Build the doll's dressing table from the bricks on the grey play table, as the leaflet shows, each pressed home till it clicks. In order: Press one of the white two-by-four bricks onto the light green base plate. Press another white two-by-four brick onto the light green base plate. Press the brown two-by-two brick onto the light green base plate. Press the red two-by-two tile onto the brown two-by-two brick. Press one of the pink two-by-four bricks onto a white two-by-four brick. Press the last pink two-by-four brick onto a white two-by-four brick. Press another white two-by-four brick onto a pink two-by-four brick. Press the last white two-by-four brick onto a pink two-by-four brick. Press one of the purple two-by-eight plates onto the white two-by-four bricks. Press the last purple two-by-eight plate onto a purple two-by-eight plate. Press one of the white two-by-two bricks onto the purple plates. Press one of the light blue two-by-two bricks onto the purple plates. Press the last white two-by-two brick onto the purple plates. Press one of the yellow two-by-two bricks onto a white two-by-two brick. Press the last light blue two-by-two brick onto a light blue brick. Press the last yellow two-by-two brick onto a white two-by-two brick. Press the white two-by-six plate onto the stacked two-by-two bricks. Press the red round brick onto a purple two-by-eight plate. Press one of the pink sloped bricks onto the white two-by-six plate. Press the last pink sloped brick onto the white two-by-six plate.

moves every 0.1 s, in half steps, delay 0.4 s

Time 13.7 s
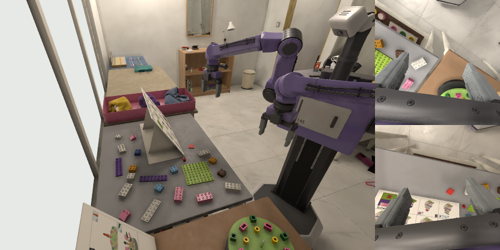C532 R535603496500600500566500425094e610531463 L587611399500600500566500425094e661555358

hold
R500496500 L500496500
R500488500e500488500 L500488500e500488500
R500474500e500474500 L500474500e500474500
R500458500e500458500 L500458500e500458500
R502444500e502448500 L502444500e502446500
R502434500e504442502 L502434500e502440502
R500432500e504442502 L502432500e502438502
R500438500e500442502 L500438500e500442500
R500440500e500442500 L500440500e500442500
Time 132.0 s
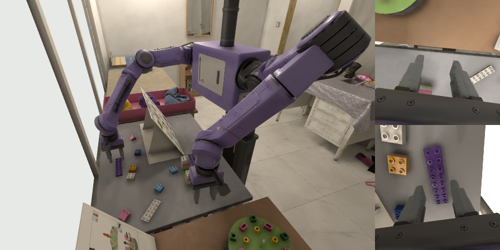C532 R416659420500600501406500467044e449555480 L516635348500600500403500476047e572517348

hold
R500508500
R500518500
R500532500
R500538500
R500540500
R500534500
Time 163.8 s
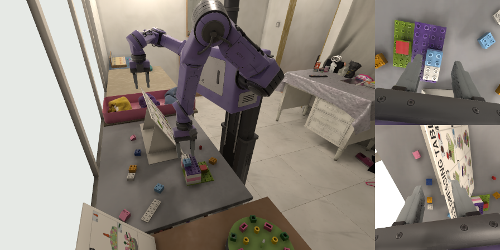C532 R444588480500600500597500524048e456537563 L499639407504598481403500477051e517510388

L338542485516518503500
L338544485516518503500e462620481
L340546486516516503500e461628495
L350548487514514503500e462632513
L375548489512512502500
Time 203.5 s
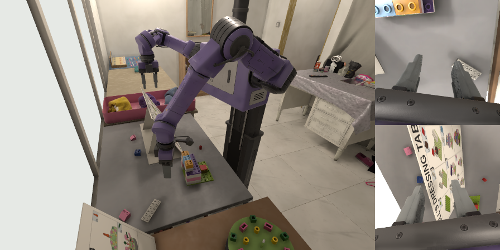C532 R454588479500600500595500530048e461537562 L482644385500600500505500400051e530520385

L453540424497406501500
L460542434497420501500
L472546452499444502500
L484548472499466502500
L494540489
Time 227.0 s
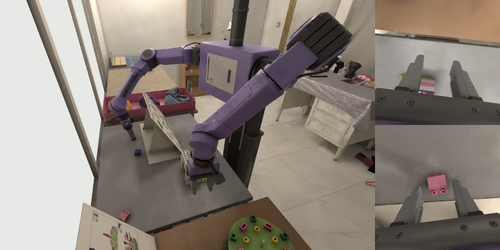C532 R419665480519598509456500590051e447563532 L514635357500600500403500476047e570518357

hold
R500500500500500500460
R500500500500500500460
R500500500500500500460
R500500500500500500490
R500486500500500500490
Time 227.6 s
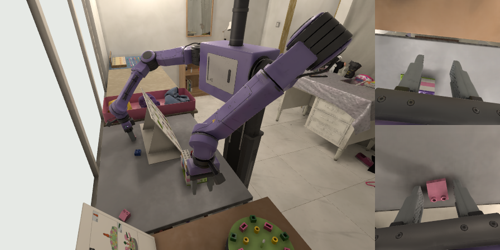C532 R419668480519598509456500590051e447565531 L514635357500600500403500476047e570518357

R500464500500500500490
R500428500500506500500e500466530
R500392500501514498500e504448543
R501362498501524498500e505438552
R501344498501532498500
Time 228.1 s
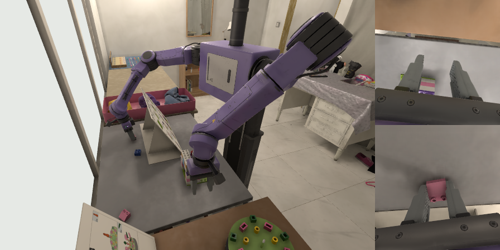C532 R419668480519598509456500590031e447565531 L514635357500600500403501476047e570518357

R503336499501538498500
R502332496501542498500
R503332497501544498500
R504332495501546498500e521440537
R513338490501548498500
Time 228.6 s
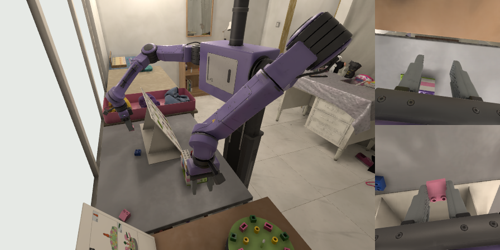C532 R419648480519598507466500594031e448555539 L514635357501600500403501476047e570518357

R526348478501546498500
R546370463501546498500
R566394445501544498500
R586426427501546498500
R605454414501548498500e505460476
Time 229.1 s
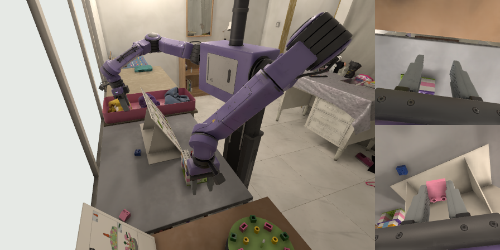C532 R419615479521598500495501600031e452542547 L514635357501600500403501476047e570518357

R618476404500552500500e503462467
R625488396500552500500e499462454
R630496394500554500500
R631498392498554499500
R631504392498554499500
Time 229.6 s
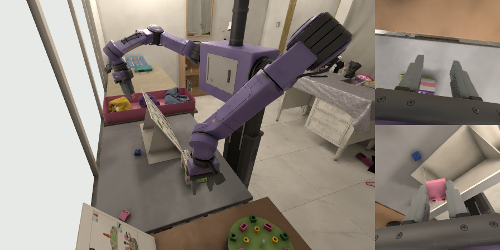C532 R432595468520598494526500597031e455532547 L514635357501600500403501476047e571518357

R631510392498554499500e511448405
R628524395498552499500
R627542397498550499500
R619562400498550499500
R614582407498548499500e536476361
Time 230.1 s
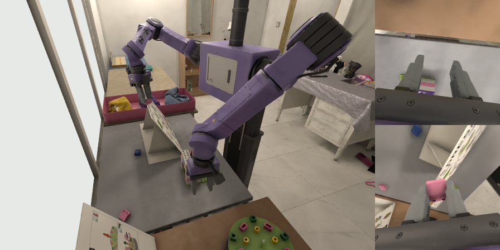C532 R457594447516598488559500581031e455522536 L514635357501600500403501476047e571518357

R605598414496546498500
R596612420496544498500
R588622428496542498500
R579626435498540499500
R564620449498532499500e567532374
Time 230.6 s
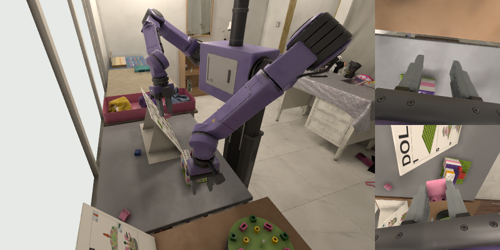C532 R481602427511598484583500556031e460513511 L514635357501600500403501476047e571518357

R542606466498522499500e550538404
R523578481e532532438
R509546493498506499500e516520467
Re508510486
hold
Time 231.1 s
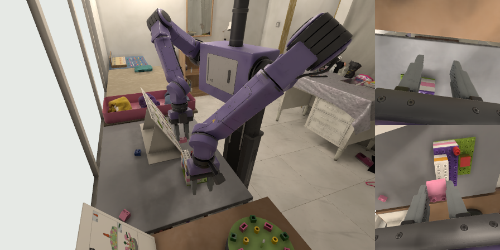C532 R498625414506598481595500530031e472515483 L514635357500600500403500476047e571518357

R501502498
hold
R501502498
R500508500499500502500
R500514500
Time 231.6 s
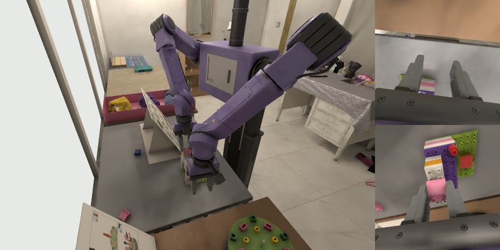C532 R501635412506598480597499524031e476519475 L514635357501600500403501476047e571518357

R498516499
R498514499
R500512500
R500512500
R499512502
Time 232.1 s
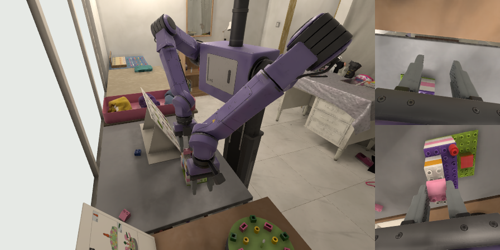C532 R501636411505598480597500524031e477520474 L514635357500600500403501476047e571518357

R499514502
R499518502
R499522502
R499524502
R499522502
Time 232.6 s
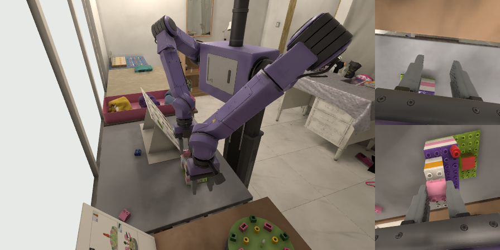C532 R501638411505598480597500524031e477521473 L515635357500600500403500476047e571518357

R499518502
R499512502
hold
hold
hold
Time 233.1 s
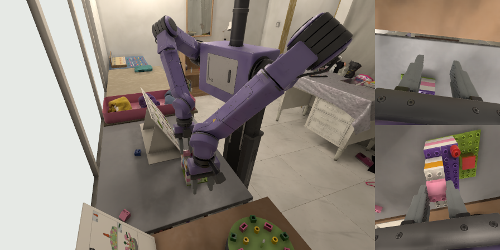C532 R501638411505598479597500524031e477521473 L515635357500600500403500476047e571518357

R500502500500500500500
R500496500
R500494500
R499494502
hold
R501500503
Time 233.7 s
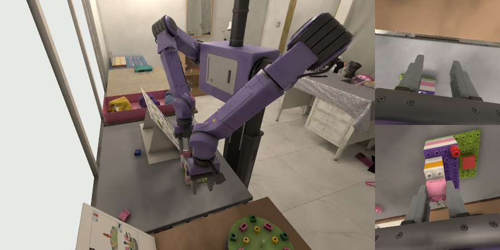C532 R501638411505598479597500524031e478521473 L515635357500600500403500476047e571518357

R500506500
R500510500
R500514500
R500514500
R499518502
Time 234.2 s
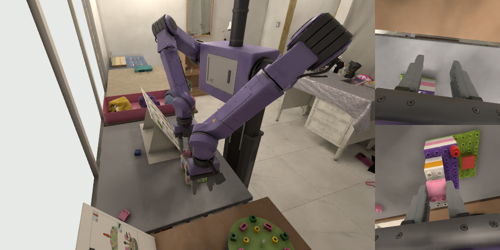C532 R501638411505598479597500524031e478520473 L515635357500600500403500476047e571518357

R499522502
hold
R499522502502500501500
R499518502e499512493
R499512502
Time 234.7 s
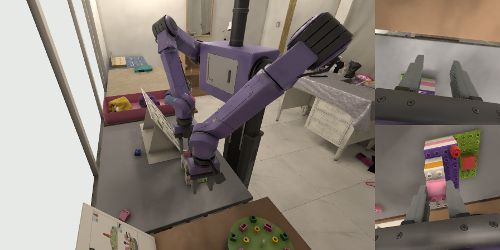C532 R501638411505598479597500524031e478520473 L515635357500600500403500476047e571518357

hold
hold
hold
R500502500
R500496500
R500494500
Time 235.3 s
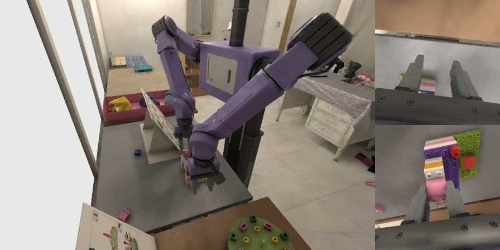C532 R501639411505598479597501524031e477521473 L515635357500600500403500476047e571518357

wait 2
R501500503
R499506502
R500510500
R500514500
R500514500
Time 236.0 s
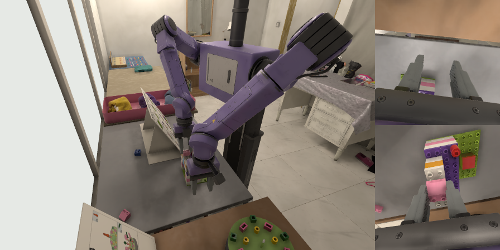C532 R501638411504598480597501524031e477520473 L514635357500600500403501476047e571518357

R500516500
R500520500
hold
hold
R500510500
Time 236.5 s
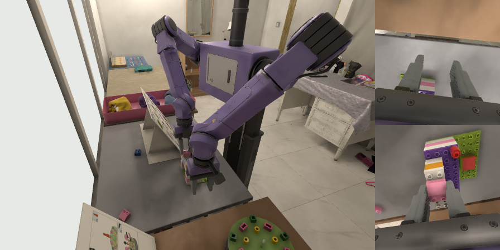C532 R501639411504598479597501524031e478521472 L515635357500600500403500476047e571518357

R500504500503500499500
hold
hold
hold
R500500500500500500500
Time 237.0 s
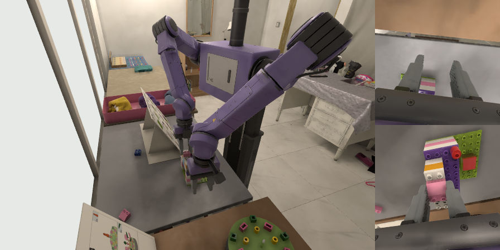C532 R501640411504598478597501524031e478521472 L515635357500600500403500476047e571518357

hold
hold
hold
R500500500500500500510 L477506499496506498505
R500496500500500500509 L449514498494514500500
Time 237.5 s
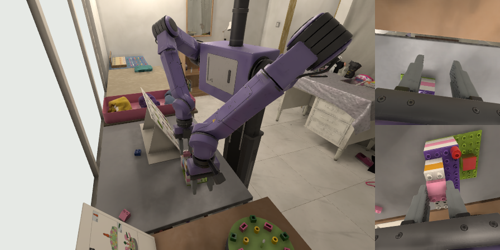C532 R501640411505598479597501524031e478521472 L515635357500600500403500476047e571518357

R500478500 L408524497488526497500
R497458503 L374534496484538498500
R488440514 L348540496477550499500
R475432533504500500508 L333544496473560502500
R456426564506500500500 L326546497470564505500e377582547
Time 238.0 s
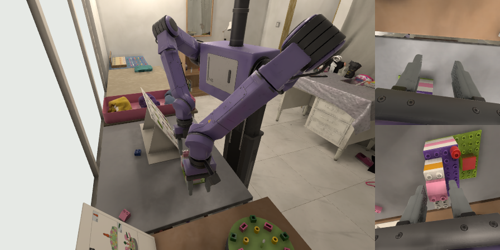C532 R501639411504598479597501524040e478521472 L511636357501600498402501480052e568518358

R439422590508500501500 L321546498469566507500
R424420611510500502500e451452635 L320546497470566509500
R417418623512500503500e455460650 L321546498471564512500
R414420629514500503500e462468660 L336544499476556512500
R413420631514500502500 L357544500480546511500
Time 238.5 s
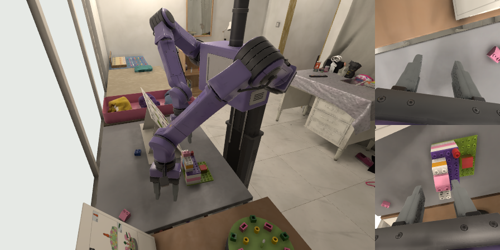C532 R496627417504598480597501524048e475514481 L481644355498598482401501515052e544529364

R413422631514500502500 L399542499487532510500
R413422631516500502500 L438542498492520508500
R413422631516500502500e514500659 L469530496
R415420632516500502500e523510654
R417422628514500502500e528522648
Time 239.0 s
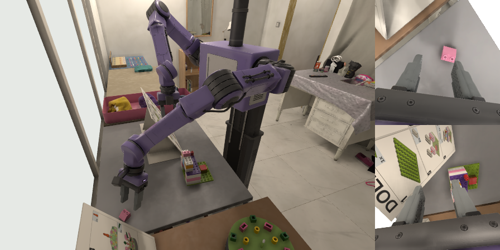C532 R480611441503599487597501524048e467506510 L448653355484594470414501551052e527550375

R421426623512498503500e523544639
R431438604510498502500e512558618
R446452579508500501500e502560590
R464472550e498542551 L500500500
Re499522523
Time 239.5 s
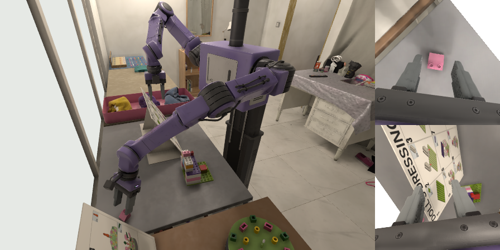C532 R463595466501600496597500524048e469506542 L443658354479593469417500556052e523560379

R492496510504500502500
hold
hold
hold
L500510500
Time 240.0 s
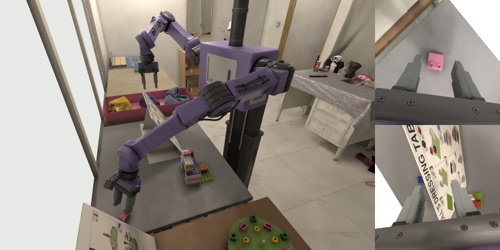C532 R454588479501600499597499524048e470516559 L443658354479593469417500556052e523560379

L501520498
L502536496
L502544496
L501544498
L500538500
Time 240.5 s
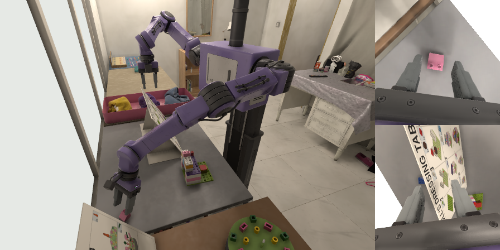C532 R454588479500600500597500524048e470516559 L443659354479593469417500556052e523560379

L500524500
L500512500
L500504500
hold
hold
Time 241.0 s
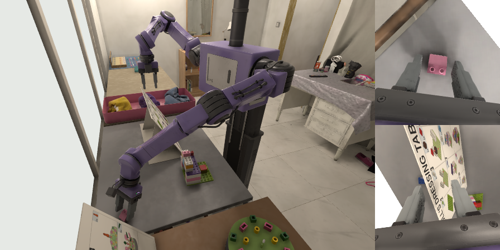C532 R454588479500600500597500524048e470516559 L443666354479593469417500556052e523568382

hold
L502500501500498500460
L500500500500498500460
L500500500500500500465
hold
L500488500
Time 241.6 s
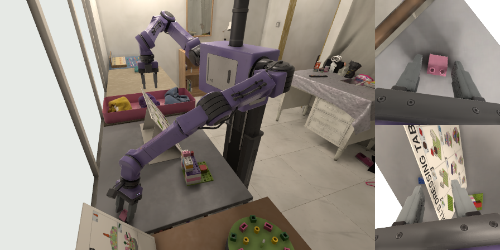C532 R454588479500600500597500524048e470516559 L443668354479593469417500556050e523569382

L500466500
L507444505500496500500
L521430517500490500500
R502498501 L545426538500480500500e508386480
L573426558501470498500e511370489
